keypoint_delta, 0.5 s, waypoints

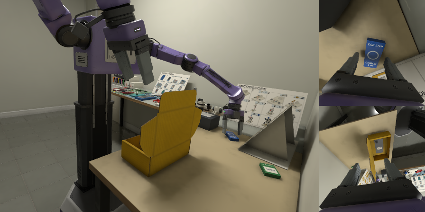R -52 35 423, 29 91 31, -72 0 70, 70. L 431 325 843, -2 97 -26, 100 0 -6, 73. Base. Camera 1106, 2 25 97, 100 -9 0

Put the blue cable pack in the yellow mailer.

R500500500 L499514501502500500502501500 B500500500
